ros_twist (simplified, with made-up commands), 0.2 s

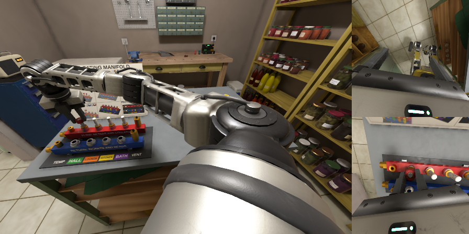R 625 -222 112, 14 -10 -99, -62 -79 -1, 26. L 305 264 318, 0 0 -100, 0 -100 0, 110. Base. Head -62 38. Camera 80 -76 428, 37 -69 -62, -88 -47 0

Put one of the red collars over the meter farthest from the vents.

right_twist: {linear: {x: 0.001, y: 0.000, z: -0.023}, angular: {x: 0.00, y: 0.00, z: 0.00}}
right_gripper: {position: 0.017}
left_twist: {linear: {x: 0.000, y: 0.000, z: 0.000}, angular: {x: 0.00, y: 0.00, z: 0.00}}
left_gripper: {position: 0.110}
cmd_vel: {linear: {x: 0.000, y: 0.000}, angular: {z: 0.00}}
head: {pan: 0.00, tilt: 0.00}
